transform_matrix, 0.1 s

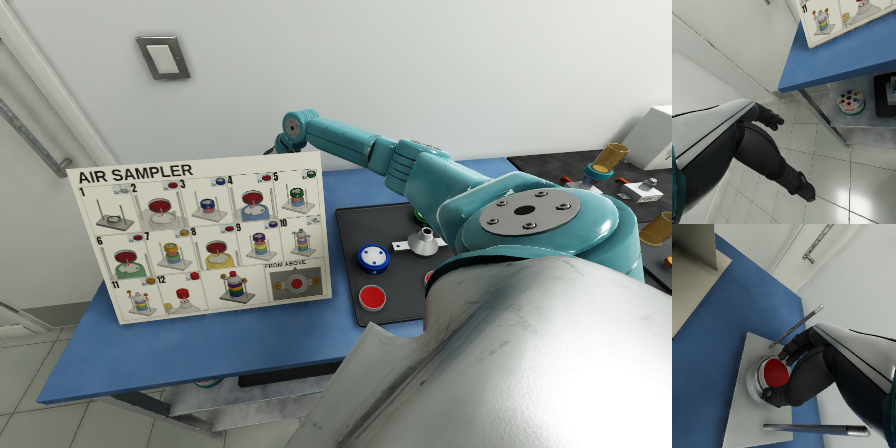R 616 -418 899, 0 0 -100, 93 36 0, 49, tips 16 13 124, 21 77 125, 4 77 125. L 364 196 892, -6 0 -100, -100 0 6, 96, tips 15 12 123, 21 -106 124, 4 -106 125. Base. Head -53 46. Camera 118 -64 1361, 42 -55 -72, -80 -61 0
right matrix: -0.362 0.932 0.005 0.616 0.932 0.362 0.000 -0.418 -0.002 0.005 -1.000 0.899; gripper: 0.049; thumb: 0.016 0.013 0.124; index: 0.021 0.077 0.125; middle: 0.004 0.077 0.125
left matrix: 0.000 -0.998 -0.060 0.364 -1.000 0.000 0.002 0.196 -0.002 0.060 -0.998 0.892; gripper: 0.096; thumb: 0.015 0.012 0.123; index: 0.021 -0.106 0.124; middle: 0.004 -0.106 0.125
base: 0.000 0.000 0.000
head: -0.919 0.801

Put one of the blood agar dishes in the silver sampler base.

right matrix: -0.362 0.932 0.005 0.616 0.932 0.362 0.000 -0.418 -0.001 0.005 -1.000 0.899; gripper: 0.050; thumb: 0.015 0.012 0.124; index: 0.021 0.078 0.125; middle: 0.004 0.078 0.125
